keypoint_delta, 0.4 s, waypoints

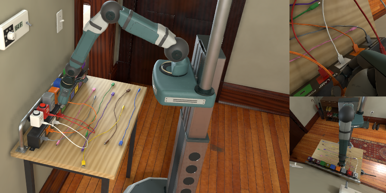R -320 1090 1534, -29 73 61, -15 60 -79, 0, tips 18 36 105, 19 56 107, 7 43 65. Base. Camera 1216, 6 55 83, 99 -11 0

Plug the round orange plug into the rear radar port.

R493496502501500500501500500t503523486i505479485m500502498 B500500500
